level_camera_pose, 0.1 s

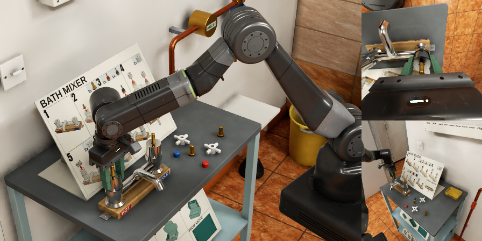R -176 946 1130, 0 100 0, -58 0 -82, 41. Base. Camera 1046, 0 56 83, 100 0 0
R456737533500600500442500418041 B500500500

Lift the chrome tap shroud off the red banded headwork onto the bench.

R456735532500600500442500418032
